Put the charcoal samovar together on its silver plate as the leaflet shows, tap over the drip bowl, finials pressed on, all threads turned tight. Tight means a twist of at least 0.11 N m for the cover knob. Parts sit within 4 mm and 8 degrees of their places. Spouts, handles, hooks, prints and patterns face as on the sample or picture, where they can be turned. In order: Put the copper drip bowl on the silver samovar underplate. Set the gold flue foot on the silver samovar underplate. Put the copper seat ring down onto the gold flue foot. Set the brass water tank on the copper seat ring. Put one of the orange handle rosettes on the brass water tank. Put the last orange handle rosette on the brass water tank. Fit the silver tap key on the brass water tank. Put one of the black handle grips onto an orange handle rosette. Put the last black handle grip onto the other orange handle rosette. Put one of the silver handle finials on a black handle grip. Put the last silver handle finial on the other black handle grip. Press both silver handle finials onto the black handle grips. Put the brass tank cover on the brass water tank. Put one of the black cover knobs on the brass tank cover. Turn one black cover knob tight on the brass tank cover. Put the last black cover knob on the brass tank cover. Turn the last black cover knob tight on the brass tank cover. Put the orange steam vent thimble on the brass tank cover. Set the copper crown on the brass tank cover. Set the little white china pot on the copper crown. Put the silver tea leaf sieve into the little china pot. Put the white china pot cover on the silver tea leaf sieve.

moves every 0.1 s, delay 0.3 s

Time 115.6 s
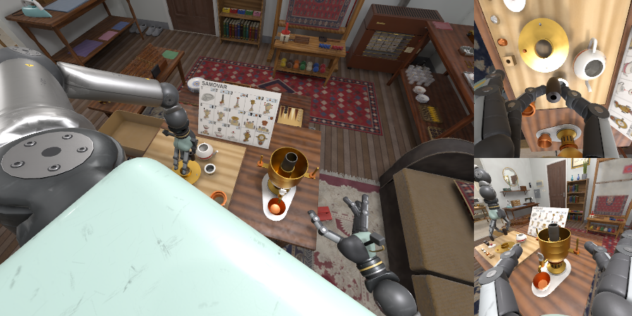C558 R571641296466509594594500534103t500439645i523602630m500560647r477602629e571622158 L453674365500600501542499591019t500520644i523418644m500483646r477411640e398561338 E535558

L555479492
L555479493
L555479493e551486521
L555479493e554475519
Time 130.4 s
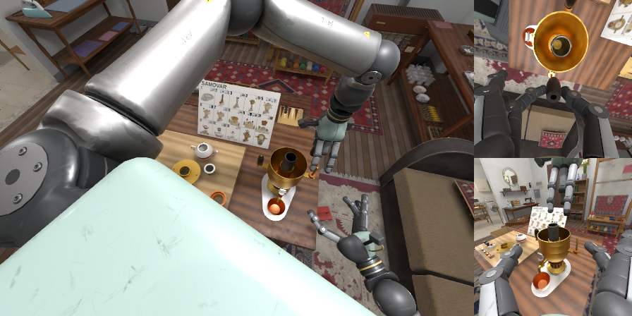C558 R570641296466509594594500534103t500439645i523602630m500560647r477602629e570622158 L571630342500600500509500600019t500520645i523422645m500484647r477418644e498533346 E535558

L502523500
L500513500
hold
hold
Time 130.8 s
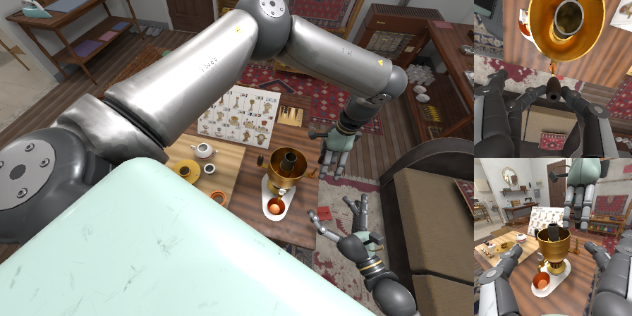C558 R570641296466509594594500534103t500439645i523602630m500560647r477602629e570622158 L579642341500600499509501600019t500520645i523422645m500484647r477418644e509541340 E535558

hold
hold
hold
hold
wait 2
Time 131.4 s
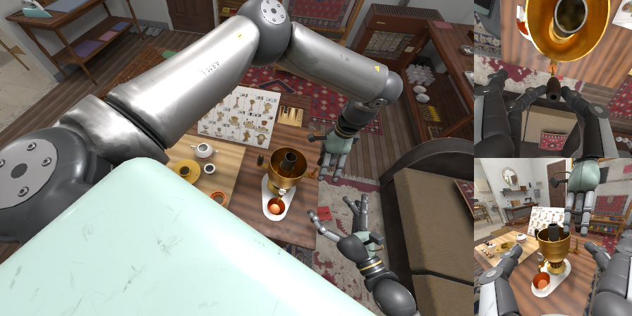C558 R570641296466509594594500534103t500439645i523602630m500560647r477602629e570622158 L579644341500600500509500600019t500520645i523422645m500484647r477418644e510543340 E535558

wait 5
L498500499
L498500498
hold
hold
L499507500
L499514499
L499518499
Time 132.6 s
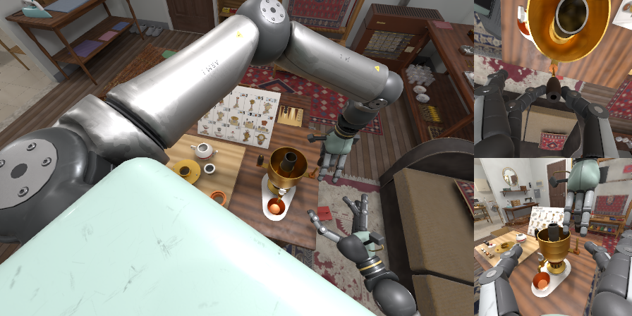C558 R570641296466509594594500534103t500439645i523602630m500560647r477602629e570622158 L579644340500600500509500600019t500520645i523422645m500484647r477418644e510543340 E535558

L499518499
L499520500
L499524501501500500500
L499528502
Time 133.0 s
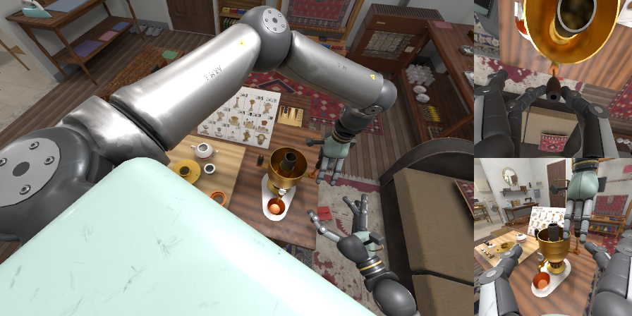C558 R570641296466509594594500534103t500439645i523602630m500560647r477602629e570622158 L579650340500600500509500600019t500520645i523422645m500484647r477418644e511546340 E535558

L500529502
L499523501
L499514501
hold
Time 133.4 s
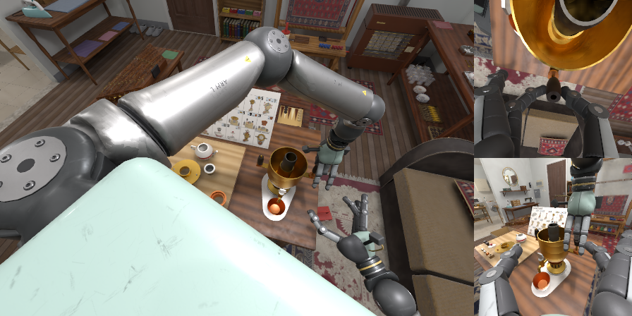C558 R570641296466509594594500534103t500439645i523602630m500560647r477602629e570622158 L579660340500600500509500600019t500520645i523422645m500484647r477418644e513553338 E535558

L499502500
hold
hold
Lt500492497m500512496r500501500
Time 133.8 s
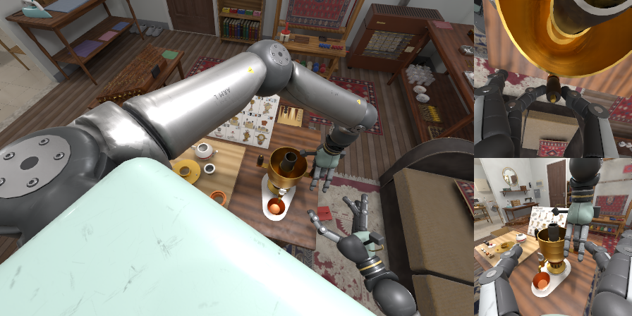C558 R570641296466509594594500534103t500439645i523602630m500560647r477602629e570622158 L579665340500600500509500600019t500520645i523422645m500483647r477418644e514558337 E535558

L499501501t500497499m500504499
Lt500501500m500499500r500499500
L499502500r500499500
Lt500501500
L499500500t500501500m500500499
L498493500t500504500m500498500
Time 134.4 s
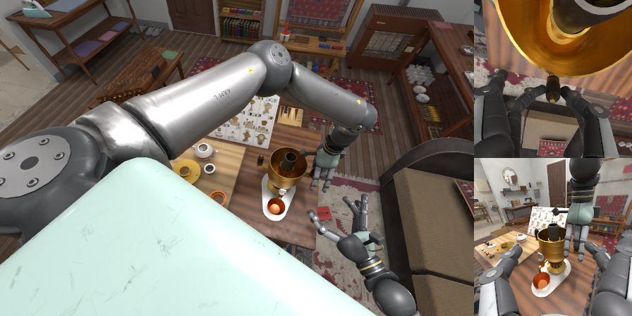C558 R570641296466509594594500534103t500439645i523602630m500560647r477602629e570622158 L579666341500600500509500600021t500521645i523422645m500481647r477418644e514558337 E535558

L498485500t500508500i500492496m500492500r500493496
L495470500500499500500t500510500i500486492m500489500r500489493
L491458499i500483490m500491500r500489493
L480454499499497500500t500504500i500487491r500490493
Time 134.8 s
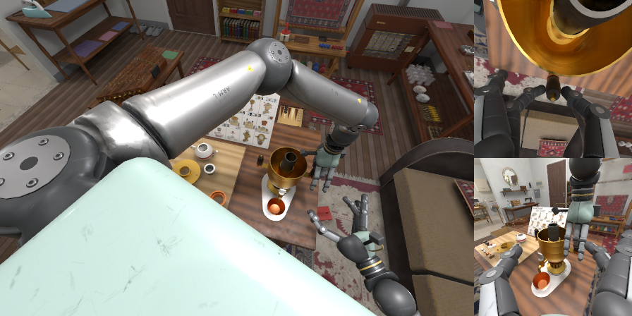C558 R570641296466509594594500534103t500439645i523602630m500560647r477602629e570622158 L579664340500600500509500600025t500523645i523422645m500480647r477418644e513557337 E535558

L469455499499496500500i500489492m500499500r500490493
L456469500500494500500i500492494r500493494
L447487500500492501500r500495495
L442503499499492501500i500498498r500496496e453492521
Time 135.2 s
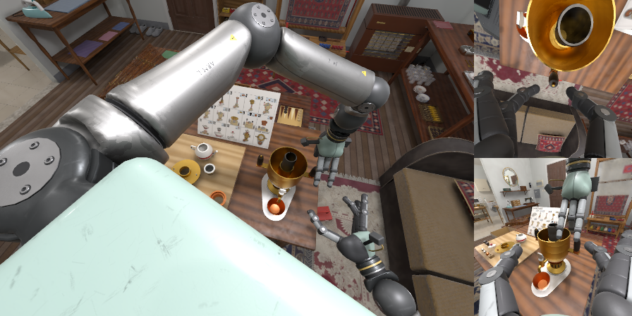C558 R570641296466509594594500534103t500439645i523602630m500560647r477602629e570622158 L573645340500600500505500600043t500531645i523405635m500470647r477405635e506546343 E535558

L440514499499492500500r500497498e451499519
L440521500499491500500e451506516
L441525500499491500500i500497497r500496496e453509512
L441526499500492501500
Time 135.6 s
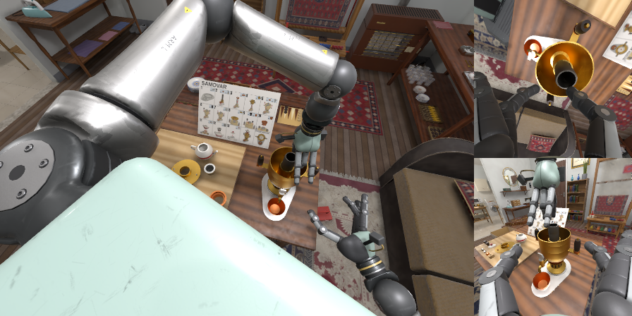C558 R570641296466509594594500534103t500439645i523602630m500560647r477602629e570622158 L550641340500600501494499600043t500531645i523399631m500470647r477402633e487540353 E535558

L440526499500492501500r500498498
L441525500499492500500
L442525500499492500500
L442526500500491500500e449509496
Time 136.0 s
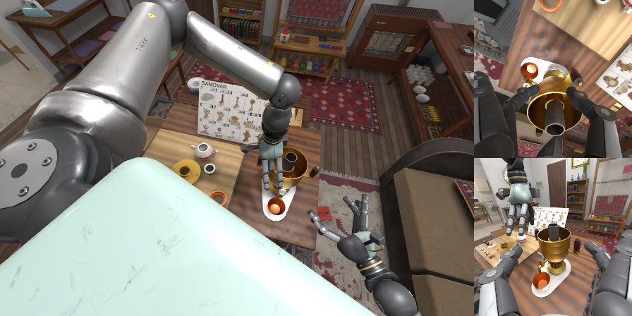C558 R571640296466509594594500534103t500439645i523602630m500560647r477602629e570622158 L524651340500600501481499598043t500531645i523400631m500470647r477398629e465545359 E535558

L443526499500491500500e447509492
L442526499500492500500e438517485
L443525500500492499500e437519477
L442525501500492499500e437514471
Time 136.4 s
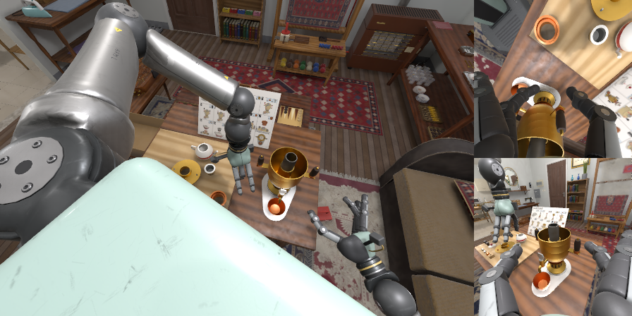C558 R571641296466509594594500534103t500439645i523602630m500560647r477602629e571622158 L499662340500600500468500595043t500531645i523400631m500471647r477397629e442552359 E535558

L441526501500491500500
L443525501500491500500
L444526501500492500500
L443526501500492500500
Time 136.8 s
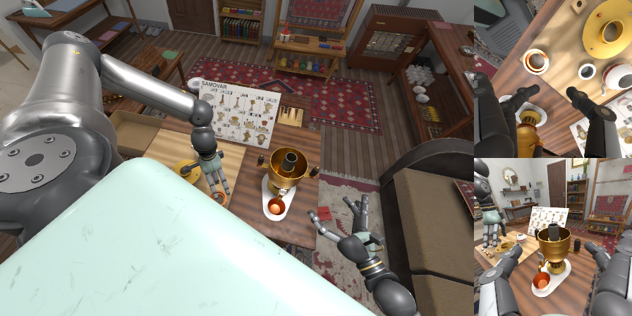C558 R571641296466509594594500534103t500439645i523602630m500560647r477602629e571622158 L473673340500600500457500590043t500531645i523400631m500471647r477397629e415560350 E535558

L441527501500491500500
L443526501500492499500
L442526501500492500500
L444525502500492500500
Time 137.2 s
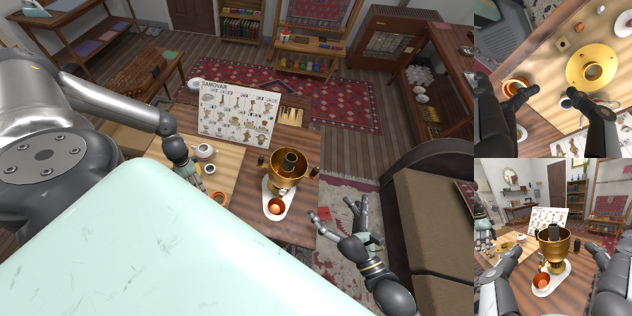C558 R571641296466509594594500534103t500439645i523602630m500560647r477602629e571622158 L448684340500600500445500584043t500531645i523400631m500471647r477397629e396561336 E535558

L445525502500492500500
L452522502500493500500
L463517501500494500500
L475512502501496500500
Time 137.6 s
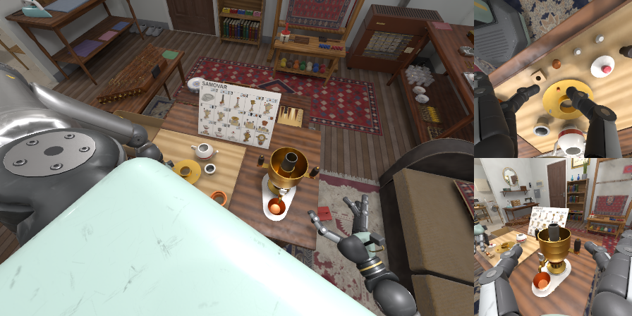C558 R571641296466509594594499534103t500439645i523602630m500560647r477602629e571622158 L422694340500600500435500576043t500531645i523400631m500471647r477397629e387559327 E535558

L485508501
L493505501500499500500
L498503501
hold
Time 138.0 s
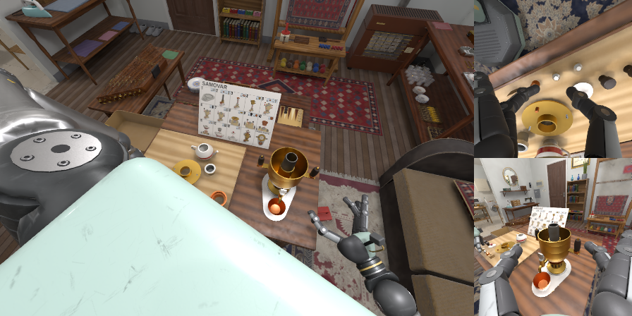C558 R571641296466509594594499534103t500439645i523602630m500560647r477602629e571622158 L408700340500600500430500571043t500531645i523400631m500471647r477397629e386559325 E535558

hold
hold
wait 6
L501504501
hold
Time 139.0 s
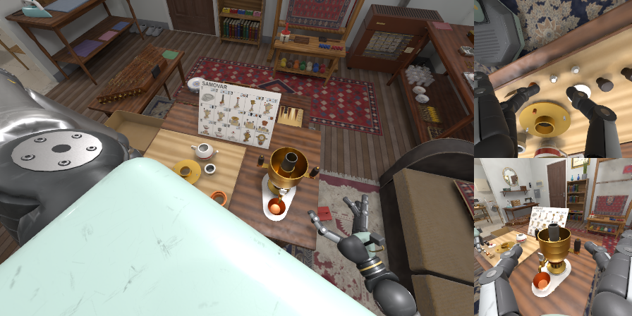C558 R571641296466509594594499534103t500439645i523602630m500560647r477602629e571622158 L407701340500600500429500571043t500531645i523400631m500471647r477397629e386559325 E535558

L501503502
hold
hold
L499503501i500498498m500501500
L499508501t500496500m500504500
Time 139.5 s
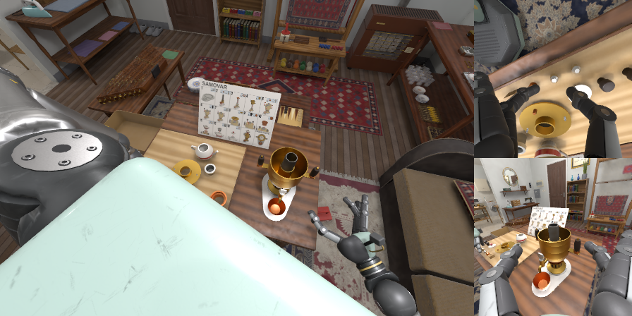C558 R571641296466509594594499534103t500439645i523602630m500560647r477602629e571622158 L407701340500600500429500571043t500531645i523400631m500471647r477397629e386559325 E535558

L500514501t500495500m500506500
L500521502t500495500m500506500
L499526502t500495500m500506500
L500522502t500495500m500506500e506511504
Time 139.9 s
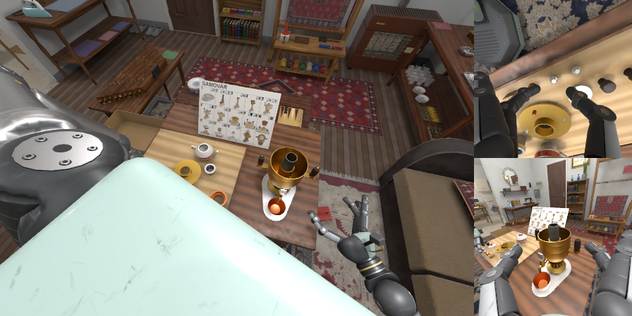C558 R571641296466509594594499534103t500439645i523602630m500560647r477602629e571622158 L407703341500600500429500571039t500530645i523400632m500473647r477397629e387560326 E535558

L500515501t500495500m500506500
L498508500t500495500m500506500
Lt500495500m500506500
Lt500495500m500506500
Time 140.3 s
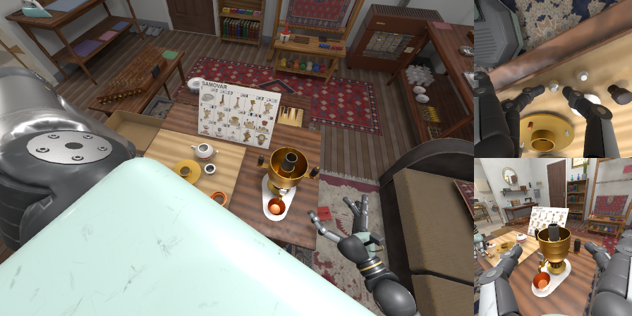C558 R571641296466509594594500534103t500439645i523602630m500560647r477602629e571622158 L407712340500600500429500571026t500524645i523401632m500480647r477397629e392567331 E535558

Lt500495500m500506500
Lt500498500m500503500
Lt500495498i500498498m500510496r500502502
L500502502t500489495i500501501m500518491r500505505
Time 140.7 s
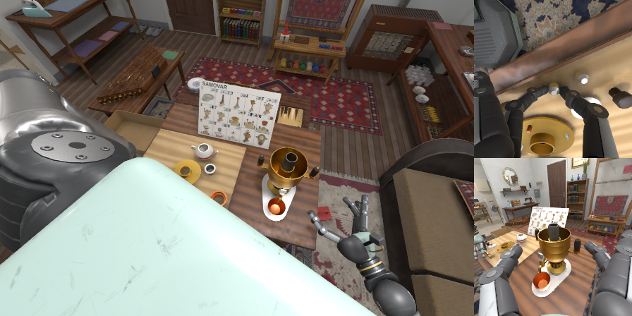C558 R571641296466509594594499534103t500439645i523602630m500560647r477602629e571622158 L407713340500600500429500571016t500519645i523401632m500486647r477397629e393568331 E535558

L500497501t500484493i500504503m500524487r500506505
L501490501i500506505m500523488r500506505
L504479501500501500500i500506505m500523489r500506505
L509469501i500507505r500506505
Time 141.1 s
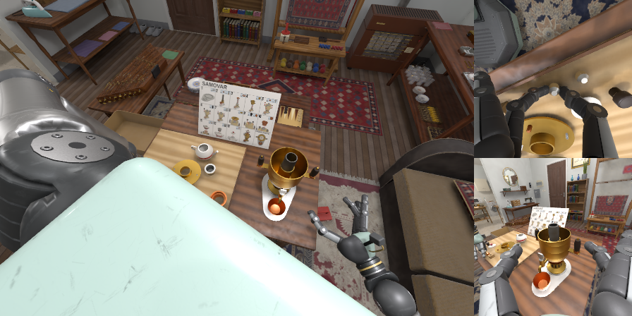C558 R571641296466509594594499534103t500439645i523602630m500560647r477602629e571622158 L407712341500600500429500571012t500518645i523402633m500488646r477400631e393568331 E535558

L523466501500503500500i500505503r500507505
L537469500500506500500
L548474500499507500500
L555478501499508501500i500497498r500503502
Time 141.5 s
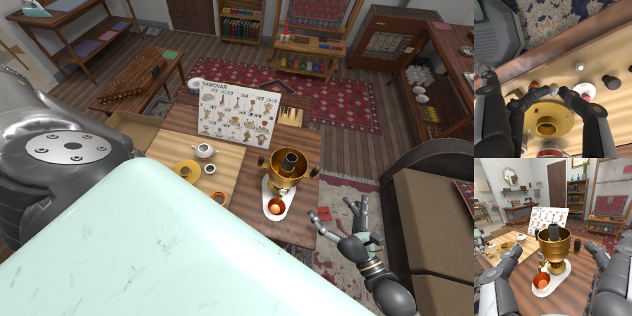C558 R571641296466509594594499534103t500439645i523602630m500560647r477602629e571622158 L410701341500600500430500572011t500517644i523411640m500488646r477407637e388561327 E535558

L558480501500508501500
L556481501500508500500
L556480501499508500500
L556480501499508500500
